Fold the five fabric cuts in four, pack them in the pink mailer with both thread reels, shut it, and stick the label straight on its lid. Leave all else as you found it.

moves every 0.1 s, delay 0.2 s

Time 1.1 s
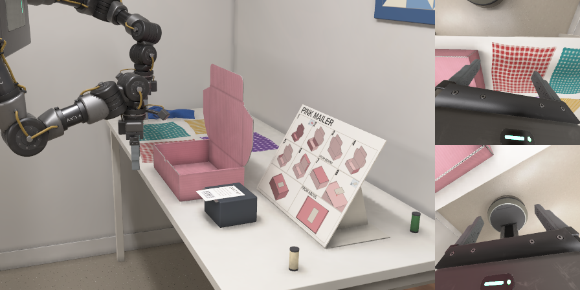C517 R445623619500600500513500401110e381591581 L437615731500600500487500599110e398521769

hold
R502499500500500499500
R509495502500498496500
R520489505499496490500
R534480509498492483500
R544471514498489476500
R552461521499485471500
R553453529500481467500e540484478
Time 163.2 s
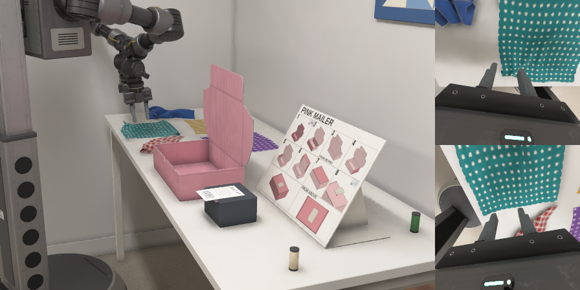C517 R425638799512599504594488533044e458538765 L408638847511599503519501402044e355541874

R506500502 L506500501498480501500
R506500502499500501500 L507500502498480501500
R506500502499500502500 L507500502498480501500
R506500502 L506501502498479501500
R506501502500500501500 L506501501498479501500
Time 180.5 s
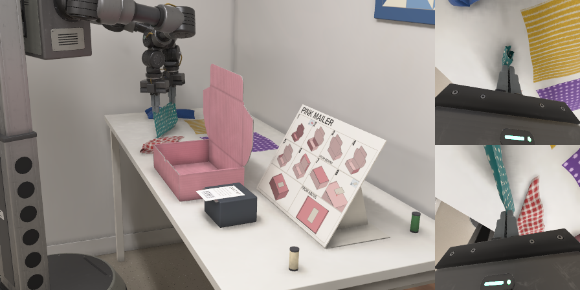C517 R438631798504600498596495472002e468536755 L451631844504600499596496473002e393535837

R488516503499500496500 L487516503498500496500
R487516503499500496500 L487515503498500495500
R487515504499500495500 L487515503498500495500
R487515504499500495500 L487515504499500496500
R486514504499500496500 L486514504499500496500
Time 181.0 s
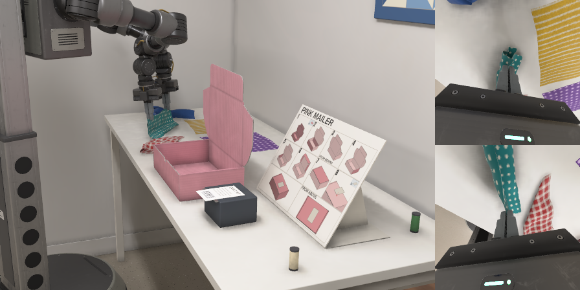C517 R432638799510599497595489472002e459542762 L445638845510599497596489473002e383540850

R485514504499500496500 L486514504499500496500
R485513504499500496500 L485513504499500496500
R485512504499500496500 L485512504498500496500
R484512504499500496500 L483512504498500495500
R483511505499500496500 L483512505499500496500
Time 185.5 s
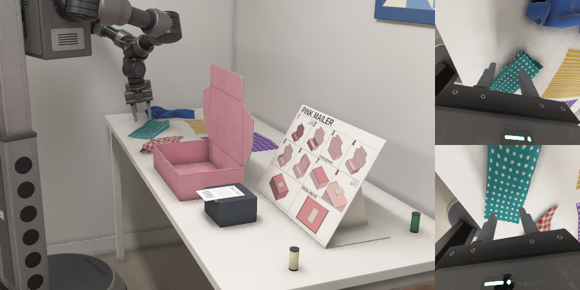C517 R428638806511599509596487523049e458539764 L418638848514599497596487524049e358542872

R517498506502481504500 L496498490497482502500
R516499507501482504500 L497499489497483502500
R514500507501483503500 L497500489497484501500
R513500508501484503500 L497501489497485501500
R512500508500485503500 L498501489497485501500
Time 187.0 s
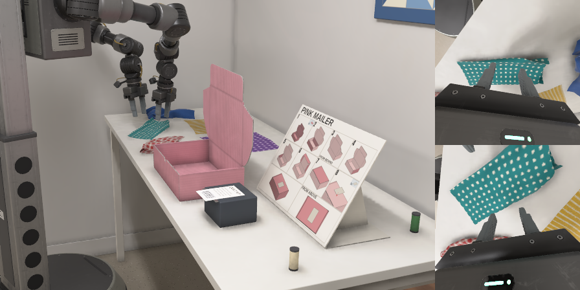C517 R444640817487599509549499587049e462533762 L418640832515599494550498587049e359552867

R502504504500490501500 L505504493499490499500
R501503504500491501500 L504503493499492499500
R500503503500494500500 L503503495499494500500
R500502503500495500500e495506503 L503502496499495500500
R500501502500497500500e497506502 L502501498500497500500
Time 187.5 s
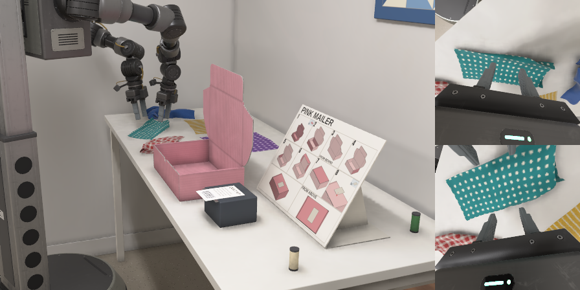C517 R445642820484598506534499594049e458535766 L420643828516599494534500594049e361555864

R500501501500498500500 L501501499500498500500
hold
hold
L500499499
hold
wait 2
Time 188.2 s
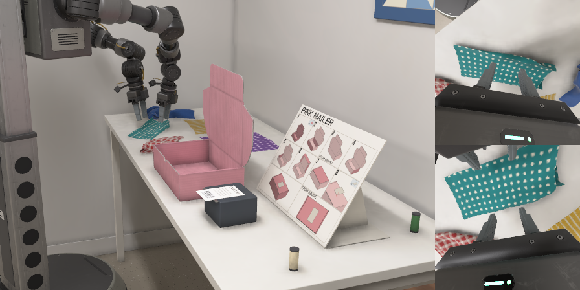C517 R445643820484598506531499595049e457536766 L421643828516599495531500595049e361556863

L500502500500499500540
L500505499500499500540
L501509498500499500540
L501513497501499501540
L501515496501499501540
L501515496500498501531
L501514497500498501500
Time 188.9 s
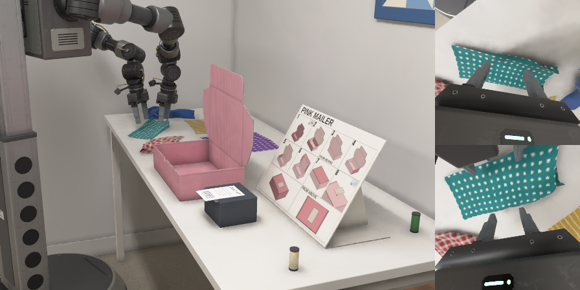C517 R445643820484598506531499595049e457536766 L421648827515599496530500595094e362558861

L501513497
L501511497501499501500
L501508499
hold
L500501499
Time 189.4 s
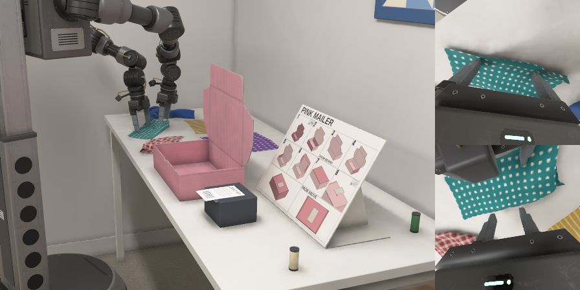C517 R445643820484598506531499595049e457536766 L422654826514599496528500596110e364562857

hold
hold
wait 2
L500500500
L500501500
L500502500
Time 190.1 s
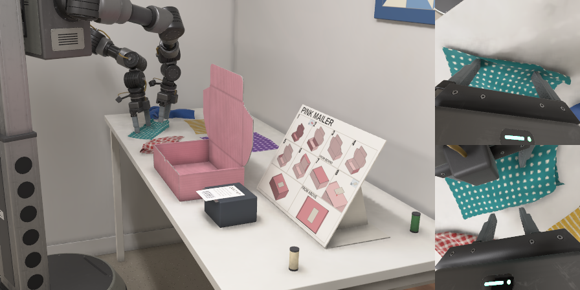C517 R445643820484598506531499595049e457536766 L422654825514599497527499596110e364562857

hold
L500501500
L500502500
hold
L500501500500500500500
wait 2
L499501501
L498501501
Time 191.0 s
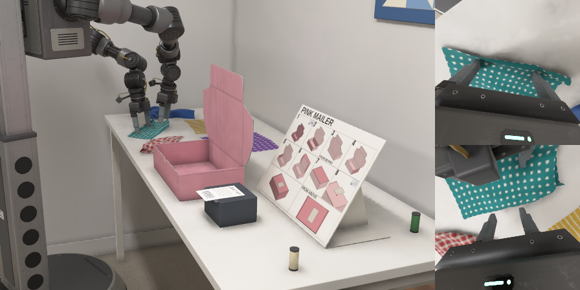C517 R445643820484598506531499595049e457536766 L422655825514599496527500596110e364562857

L496502502
L494502503
L492501505
L491502506
L490502506
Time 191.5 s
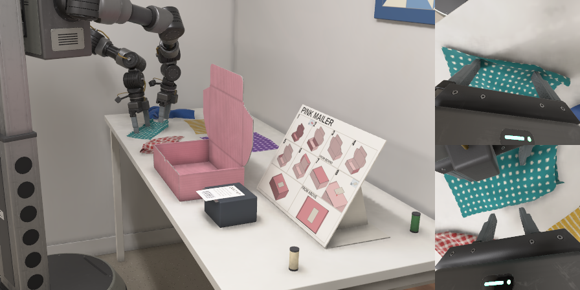C517 R445643820484598506531499595049e457536766 L420655826514599496527500596110e362562858

L490502505
L490502506
L491502506
L491502506
L491502505
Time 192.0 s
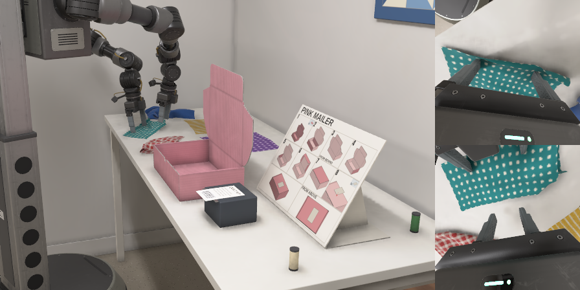C517 R445643820484598506531499595049e457536766 L416655829514599496527500596110e358562861

L491502505
L492502504
L494502504
L496502503
hold
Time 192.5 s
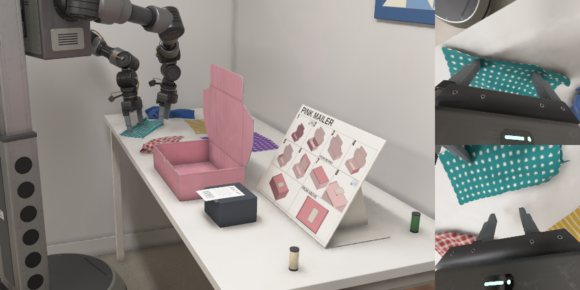C517 R445643820484598506531499595049e457536766 L413655831514599496527500596110e355562864

hold
hold
R497500501499499500524 L499501501
R493501503 L498499501
R488502505500499500500 L498496501
R485502507500499500500 L498494501500499499500
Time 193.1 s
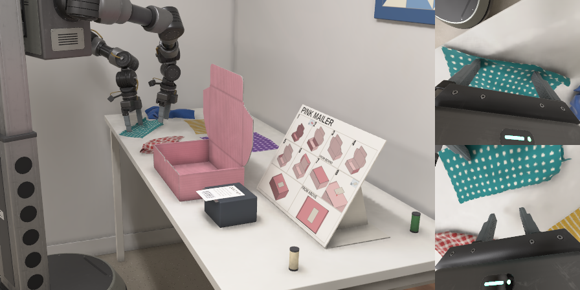C517 R443643821484599505530500595072e456537767 L412654831514599496527500596110e354562864

R483501507500498500500 L499493501500499498500
R483501507500498500500 L498493501
R486502506500498500500e490507506 L498494500
R489502505e492508504 L499495500499499499500
Re497505500
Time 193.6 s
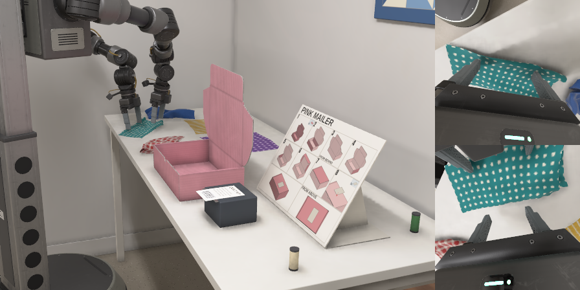C517 R435644824483599504527500596073e451539770 L411651832516599496526499596110e352561866

R498500500
hold
hold
R498500501 L500501500500500500463
R497501502
R494503503500499500500 L500502500
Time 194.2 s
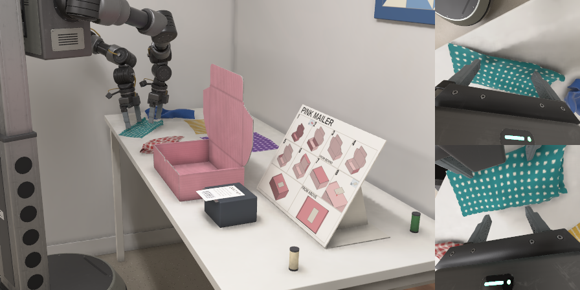C517 R434644825483598505527500596073e450540770 L411651832516599496526500597109e351561866

R492505503 L499502500
R491506504 L499503500
R491507504500499500500 L499503500
R492508503 L500503500
R495509502 L500503500
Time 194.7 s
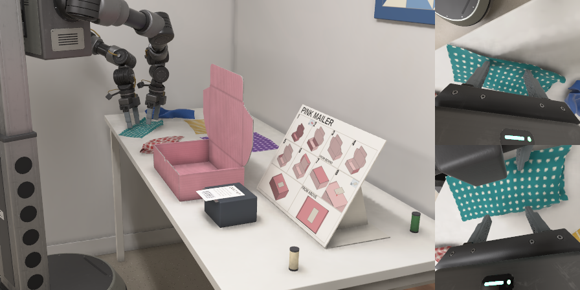C517 R430647827483598504526500597073e446542772 L411652832516599496526500597073e351562866

R498510501 L500503500
R498511501 L500503500
R499511500 L500503500
R499510500e493513499 L499503500
R500508500
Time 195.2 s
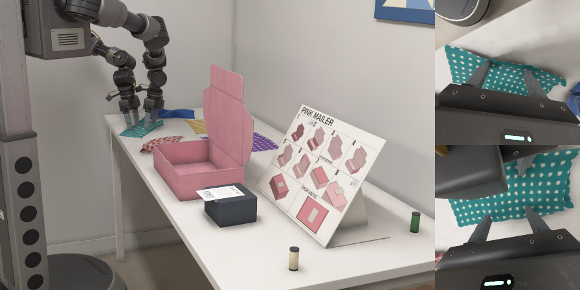C517 R429652827483598504526500597073e442546773 L411654832516599496526500597073e351563866

R499506499 L500501500
hold
hold
R500500500
hold
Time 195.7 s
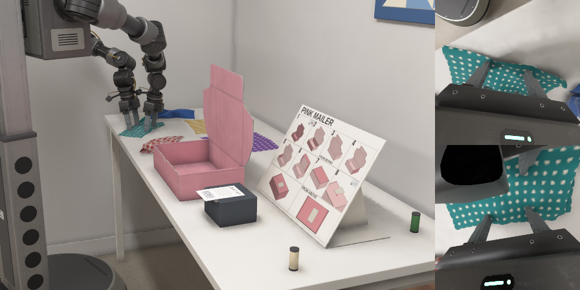C517 R429654827483598504526500597073e440549773 L411654832516599496526500597073e351563866

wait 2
R500501500 L500501500
R500502500 L500502500
R499503500 L500503500
R499503500 L500503500
hold
R500503500 L500503500500501500500
hold
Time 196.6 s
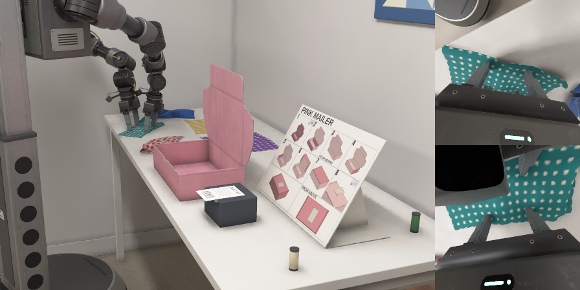C517 R429655827483599504526500597073e439550773 L411655832517599496526500597073e351563865

hold
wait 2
R500503500500500501490 L500503500500500500490
R500503500500500501490 L500503500500500500490
R500503500500500500490 L500503500500500500490
L500504500500500500490
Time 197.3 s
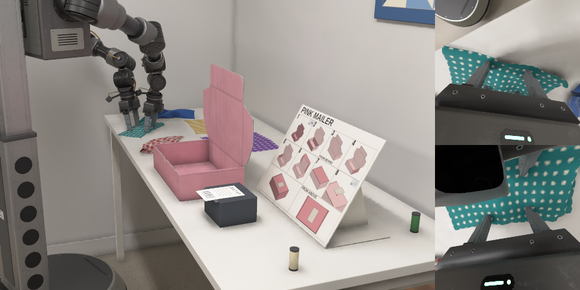C517 R429655827483598505526500597073e439550773 L411655832517599496526500596063e351563865

L500503500500500500490
R501503500500500500490 L500503500500500500490
R501503500500500500490 L500503500500500500490
R501503500500500501490 L500504500500500500490
R501503500500500501490 L500503500500500500490
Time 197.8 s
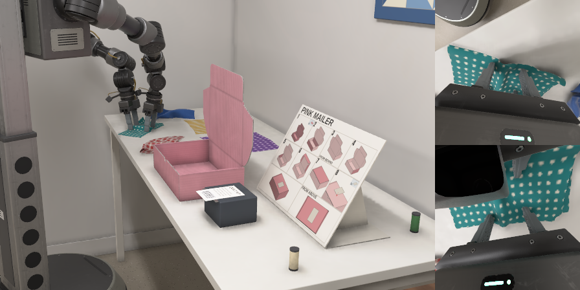C517 R429655827483599504525500597056e439550773 L411655832517599496527500596049e351563865

R501503500500500500490 L500503500500500500490
R500503500500501500490 L500504501500500500490
R500503499500501500490 L500504501500499500490
R500503499499500500490 L500503501500499500490
R501503500499500500490 L500503500500500500490
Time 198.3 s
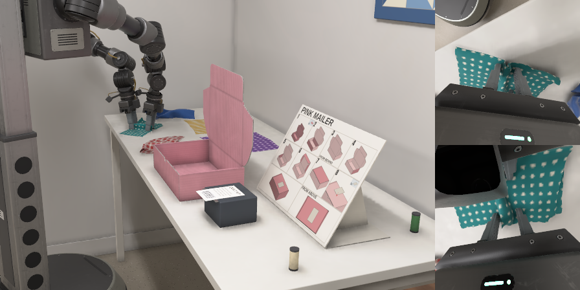C517 R429655827483598505526500597027e440550773 L411655832517598496526500597019e351563865

R501503500500500500490 L499503500500500500490
R501503500500500500490 L499504500500500500493
R500503499500500500492 L500504500500500501495
R500503500500500500493
R501503500500500500495 L500503501
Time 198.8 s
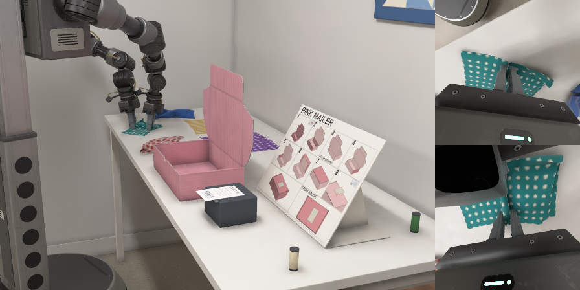C517 R428655827483598505526500597004e439550773 L411655832517599496526500596006e351563865

R501503500
hold
L500504501500500500490
hold
R501503500499500500490
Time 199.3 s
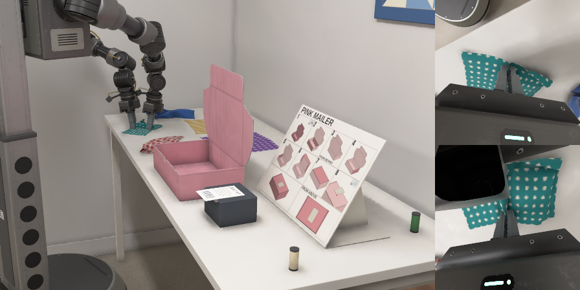C517 R428655827483598505526500597003e440550773 L411655832516599496526500596003e351563865

L499503501
hold
hold
R501504500 L500504501
R501503500
hold
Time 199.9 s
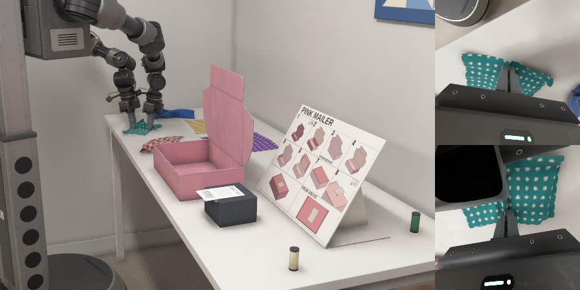C517 R428655827483598504525500597003e439550774 L411655832517599496526500596003e351563865

hold
hold
L499503500
hold
hold
L499504501
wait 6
R502500500500501500500 L500500500
R502496499 L500497500
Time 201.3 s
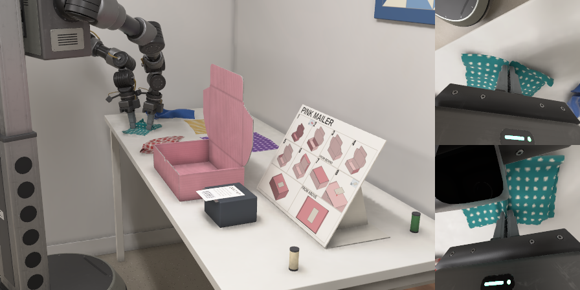C517 R428655827483599504525500597003e439550774 L411655832517599496526500596003e351563865

R503490499 L501491500
R503484499 L501485499
R503482498 L501482498
R502483498 L500483498
R502486498 L500486499
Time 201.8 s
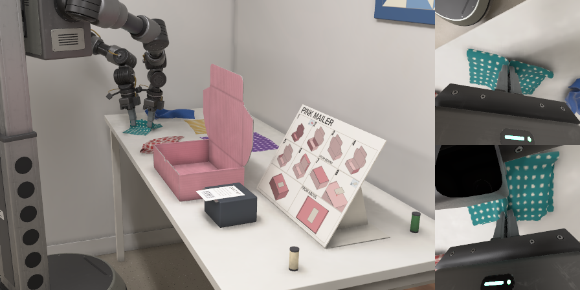C517 R429649827483598504526500596003e444546772 L412649831517599496526500596003e352561867

R502490499 L501490500
R502494499 L501494501
L500498500
R501500500
hold
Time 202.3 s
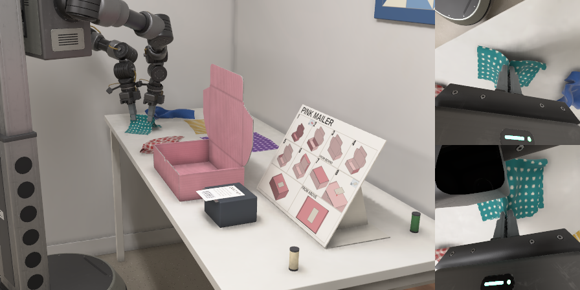C517 R430645826483598504526500597003e447543771 L412645831516599496526500596003e352559867

R500500500501500500500
hold
R501500500
hold
R500499499 L499499500
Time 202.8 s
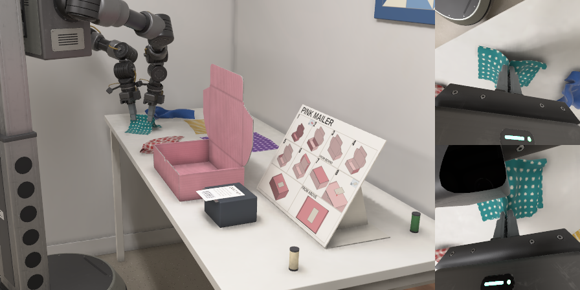C517 R430645827483598505526499596003e448543771 L412645831516599496526500596003e352559867

R500496499500501500500 L499496500
R501490499 L500490500
R501484499 L500484499499500500500
R501478499 L500478499
R501473497499501500500 L501473498500501500500e505481507
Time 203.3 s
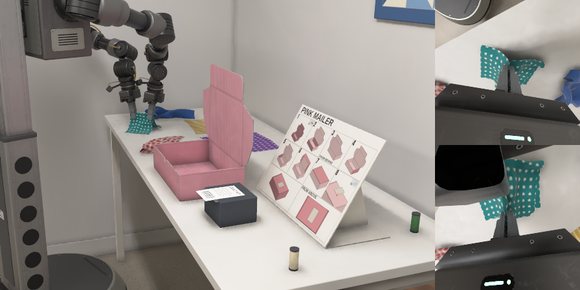C517 R430641826483598506527499596003e450541770 L412641831517598495526500596003e353557868

R502469497 L502470497e510474507
R503469495 L502469496e513468507
R503469494500500500500 L503470495500501500500e514465506
R504470493500502500500 L504471494500502500500e514464505
R505470491501503500500 L505471493501503500500e517464501
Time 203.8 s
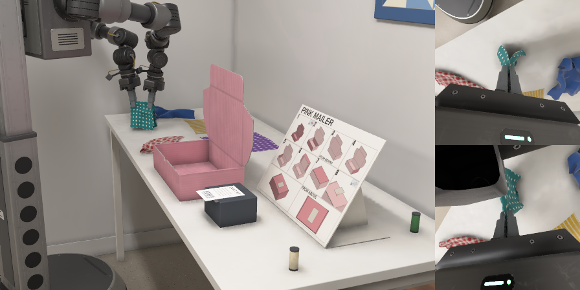C517 R431626824483598505528500596003e457531768 L413626829517598495528500596003e357544872

R507471489501504500500 L507471492501505500500e516468499
R509471486501506499500 L509472490501506500500e517469496
R509473484501507499500 L511473489502507500500e518468494
R509475484502507499500 L511474489502507499500e518470492
R509478486502507500500 L510478490502507499500
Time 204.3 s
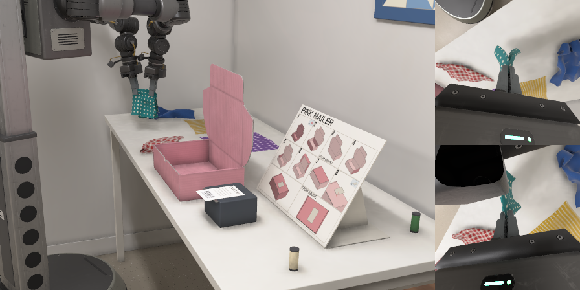C517 R434612818485598509537497593003e466522761 L417612825518598496536497593003e365528871

R507483488501506500500 L508483492502506500500
R505489493501504500500e508490491 L505489495501504500500
R503494496 L503494498
L501498500500501500500
hold
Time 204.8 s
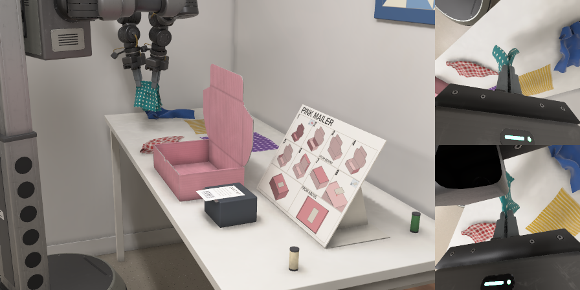C517 R437605814486598513544495590003e472517754 L421605822518598497543495590003e370520868

hold
hold
hold
hold
hold
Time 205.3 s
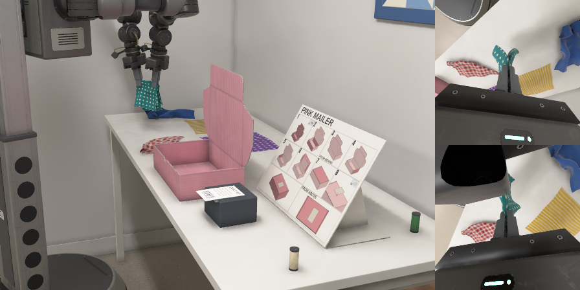C517 R437605814486598513544495590003e472517754 L421605822518598497543495590003e370520868

hold
R501500497 L500500497
R502500494 L501500494
R505500488499499500500 L504500487500499500500e511495491
R507500483499498500500 L506500482500498500500e516490487
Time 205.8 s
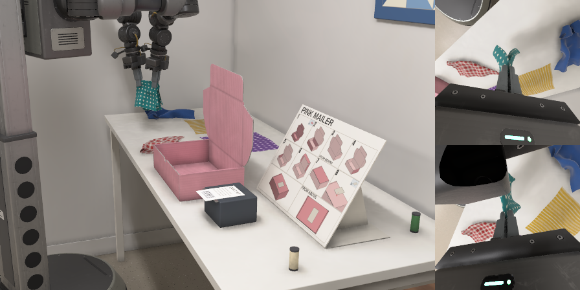C517 R438605813486598513544495590003e473517753 L421605821518598497543495590003e371520867

R509501477499497500500 L509500476500497500500e520491483
R511501472499496500500 L510500470499497500500
R512500470499496500500 L511500467499496500500
R512500469499496500500 L511500467499496500500
R512501469499496500500 L511501467499496500500
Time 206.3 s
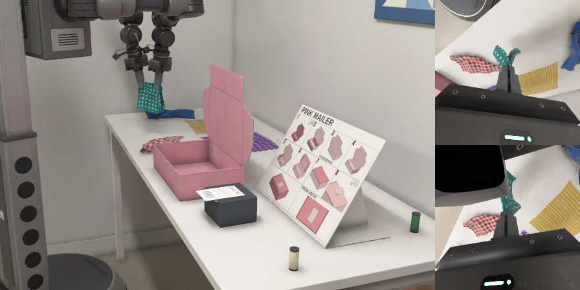C517 R443606800486598510538496592003e479516744 L426606807518598497538496593003e381518858

R512500470499495500500 L511501466499496500500
R513500469498495501500 L511501466499496501500e523492469
R513501469498496501500 L512500466499496501500e523487467
R512501469499496500500e511497474 L512500466499496500500
R512500469499496500500e510494474 L511500466499496500500
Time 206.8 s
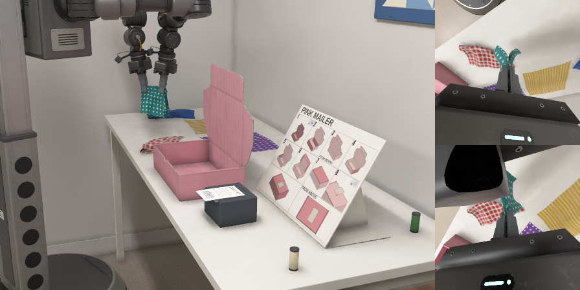C517 R449606785484598507531498595003e485516731 L432606790517598497531498595003e392517844

R512499470499496500500 L511500467499496500500
R511501471499496500500 L511501469499496500500
R509501475499496500500 L509501472499496500500
R508501479499497500500 L508500477500497500500
R506500486499498500500 L505500485500498500500
